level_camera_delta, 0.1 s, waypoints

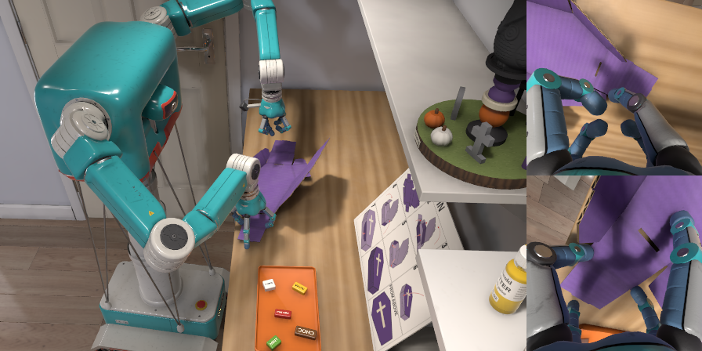R -20 977 902, 12 99 4, 96 -11 -25, 61, tips 0 -37 118, 76 0 122, 0 37 118, -78 0 121. L 36 888 1216, 4 100 -5, -81 6 59, 6, tips 0 0 123, 19 0 91, 0 -20 91, -20 0 91. Base. Camera 998, 0 66 75, 100 -1 0

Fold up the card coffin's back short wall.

R500492500499500494485t500515494i501500500m500478492r500500500 L530500510499562504499t500500500i500500501m500500500r501500501 B499500500
